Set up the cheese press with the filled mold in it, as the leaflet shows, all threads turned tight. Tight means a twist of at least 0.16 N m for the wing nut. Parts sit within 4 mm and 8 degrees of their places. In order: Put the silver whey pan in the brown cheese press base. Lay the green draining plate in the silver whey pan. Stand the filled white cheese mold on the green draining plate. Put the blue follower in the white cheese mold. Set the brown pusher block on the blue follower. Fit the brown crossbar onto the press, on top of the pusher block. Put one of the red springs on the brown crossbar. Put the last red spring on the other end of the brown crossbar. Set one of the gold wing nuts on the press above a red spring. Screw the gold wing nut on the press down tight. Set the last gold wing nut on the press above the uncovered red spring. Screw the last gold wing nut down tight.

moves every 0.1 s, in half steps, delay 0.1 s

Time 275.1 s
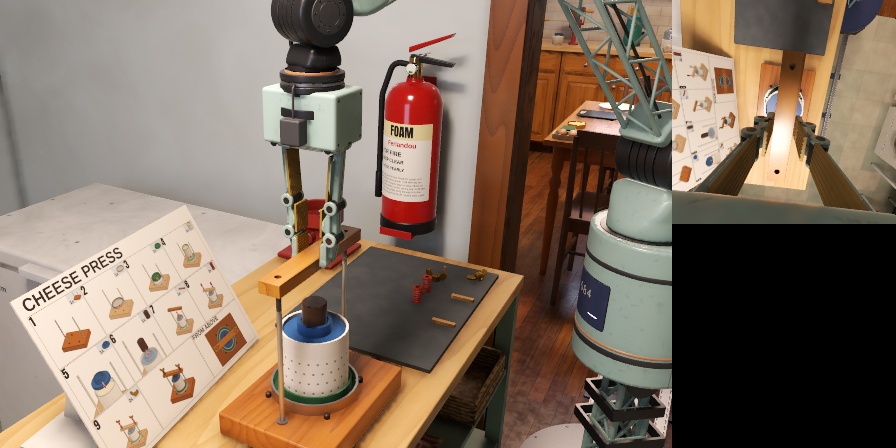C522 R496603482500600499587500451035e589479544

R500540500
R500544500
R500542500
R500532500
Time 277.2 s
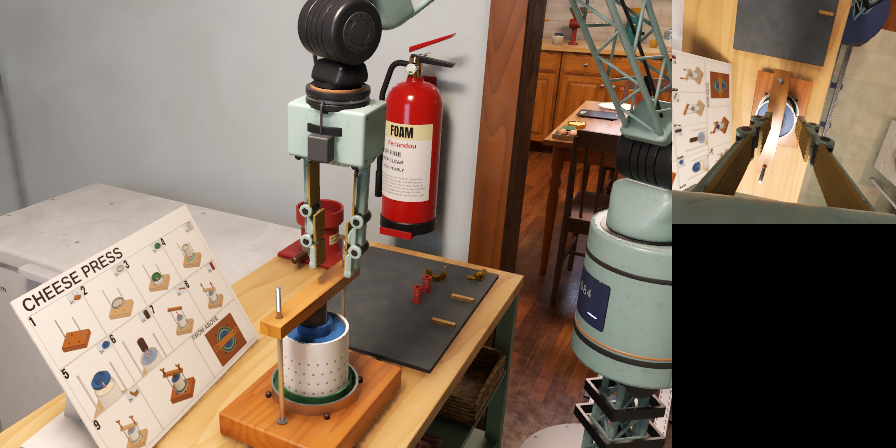C522 R505605486498600506591504459045e594476544

R572472543522474501500
R566500553524472501500
R565520561526472499500
R559538565526474499497
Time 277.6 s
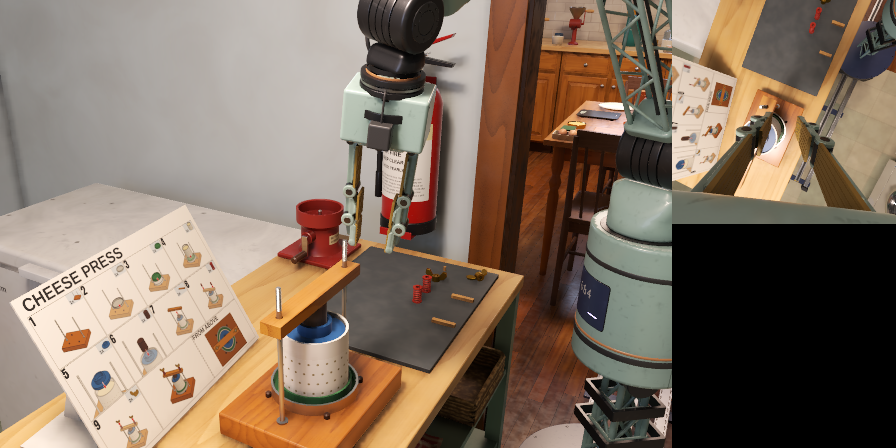C522 R520601496492598519597512479045e607466546

R553550564526472501500
R549556566526472501500
R547562568526472501500
R545566570524474501500
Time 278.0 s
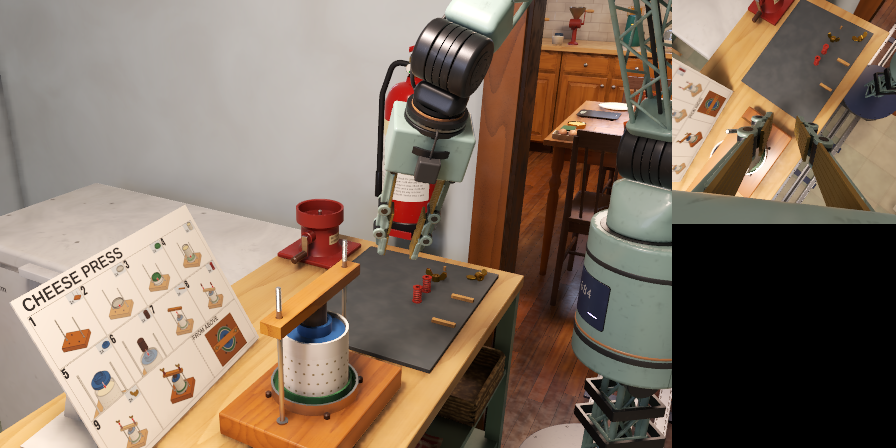C522 R532612510485593534599515502042e614463545

R543566568524474501500
R539566570524472501500
R539566574524472501497
R537564576524474503500
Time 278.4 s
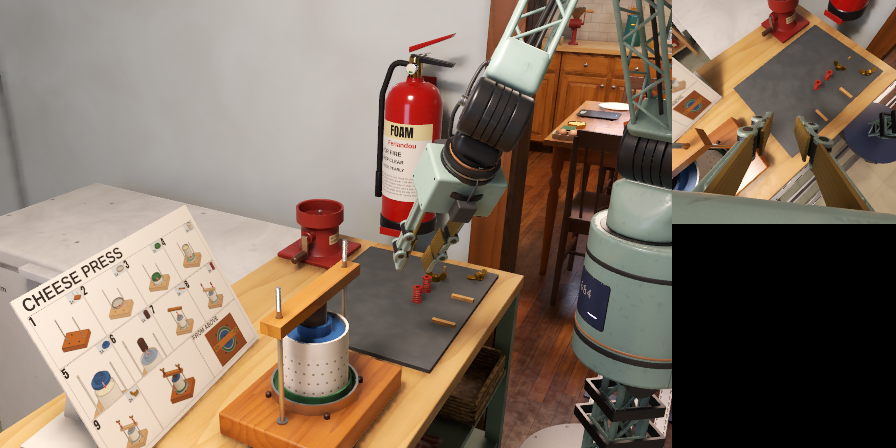C522 R541627526474585545595515526042e616464542

R535562576524474503500
R531560577524472501500
R528558581522472501500
R526558583522474501500
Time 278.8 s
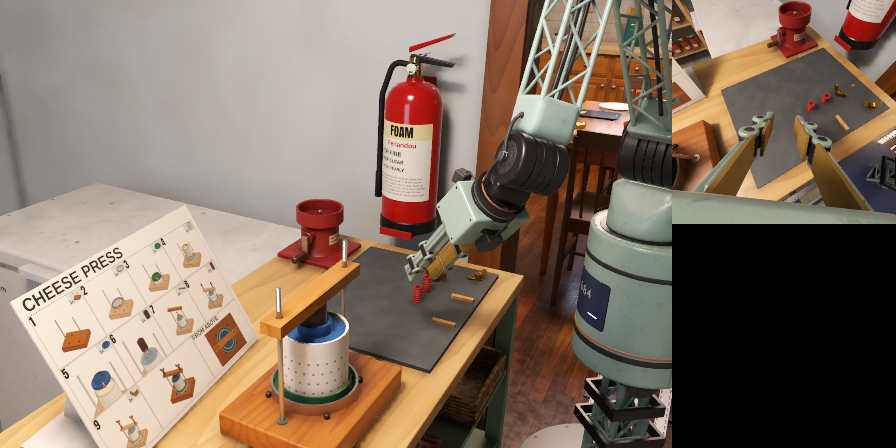C522 R548640543462576552587511548039e614468535

R524554587524474501500
R518548585522474501500
R514542579520478503500
R509530556514486503500
